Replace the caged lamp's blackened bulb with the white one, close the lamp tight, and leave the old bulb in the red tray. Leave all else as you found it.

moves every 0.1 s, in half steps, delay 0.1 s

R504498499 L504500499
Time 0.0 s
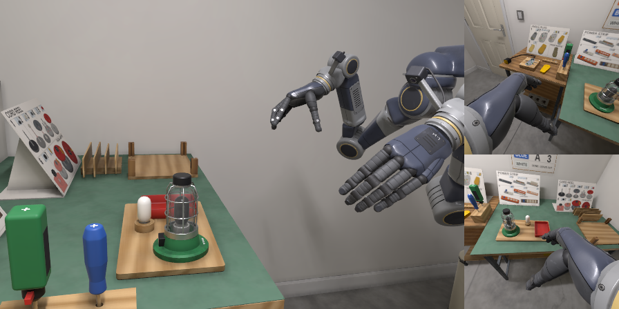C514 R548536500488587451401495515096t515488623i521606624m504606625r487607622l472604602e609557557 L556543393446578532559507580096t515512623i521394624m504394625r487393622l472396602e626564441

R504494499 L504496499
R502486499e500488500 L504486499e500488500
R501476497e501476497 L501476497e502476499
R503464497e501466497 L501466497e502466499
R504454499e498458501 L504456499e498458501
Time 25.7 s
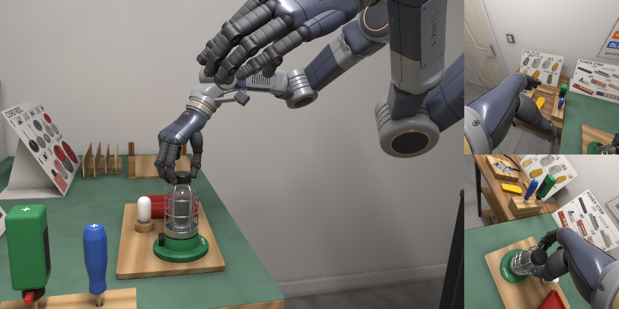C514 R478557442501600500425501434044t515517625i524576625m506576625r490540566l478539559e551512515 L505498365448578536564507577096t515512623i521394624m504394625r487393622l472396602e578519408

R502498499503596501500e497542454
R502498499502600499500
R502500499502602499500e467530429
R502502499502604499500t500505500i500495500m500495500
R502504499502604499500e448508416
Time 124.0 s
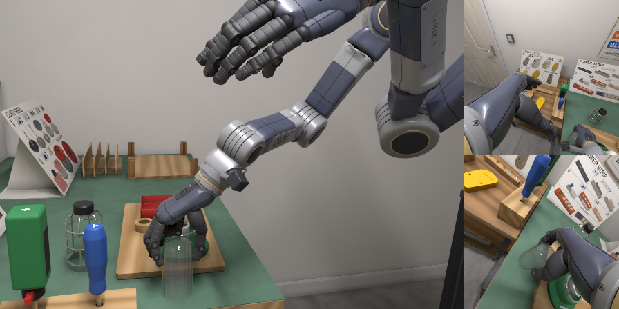C514 R481585406500600500402500479051t515514624i524580625m506580625r490541565l479539558e549532479 L505498365448578536564507577096t515512623i521394624m504394625r487393622l472396602e578519408

Rt501518497i499490499m500491498r500500497l501500497
Rr500500497
Rr500500497l500501498
Rr500500497l500500498
hold
R502496499r500501497l500501498
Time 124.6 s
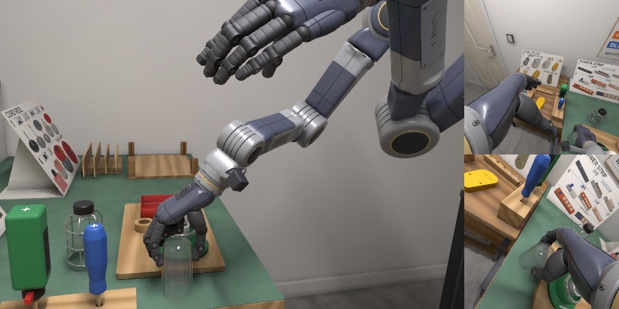C514 R481585406500600500402500479050t515515624i524580625m506579625r490540560l479539554e549532479 L505498365448578536564507577096t515512623i521394624m504394625r487393622l472396602e578519408

hold
hold
Rr499501499l500501499
hold
R504488499
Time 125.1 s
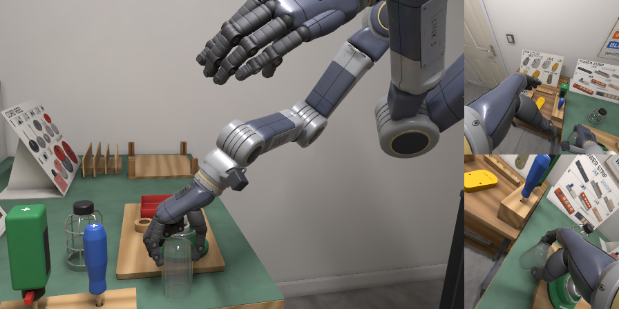C514 R481584406500600500402500479050t515515624i524580625m506579625r490542557l479541552e549532479 L505498365448578536564507577096t515512623i521394624m504394625r487393622l472396602e578519408

R504470499500498500500r500501499l500501499
R502444499
R502416499500498500500
R501398502500496500500e467476509
R501392504500496500500e461468509
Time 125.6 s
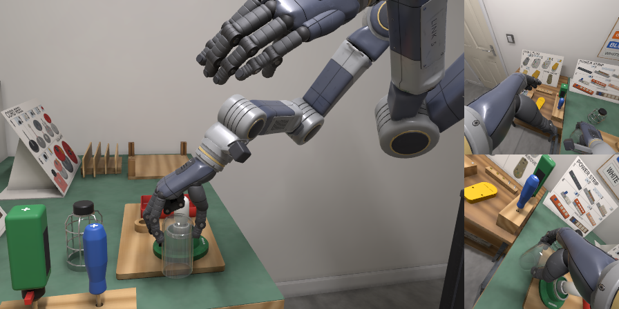C514 R481570406500600500403500477050t515515624i524580625m506579625r490543556l478542551e547530480 L505498365448578536564507577096t515512623i521394624m504394625r487393622l472396602e578519408

R500396519500496500500e467470515
R500406542500494500500
R496428569502492499500
R494458593502492499500
R495482603500492500500e540504560
